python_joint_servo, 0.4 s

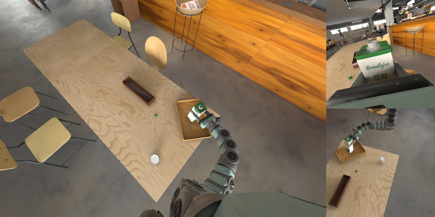R joints 75 0 23 19 126 -21 86, 285 -449 178, 92 -31 -25, -32 -95 1, 67. Torso joints 363. Base. Camera 258 -44 947, 26 -30 -92, -75 -66 0
arm.servo_j([1.307, -0.009, 0.404, 0.338, 2.194, -0.370, 1.493])
arm.gripper.move(0.067)
torso.move(0.363)
base.move(0.000, 0.000, 0.000)

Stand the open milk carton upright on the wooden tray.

arm.servo_j([1.295, -0.002, 0.377, 0.316, 2.168, -0.380, 1.430])
arm.gripper.move(0.057)
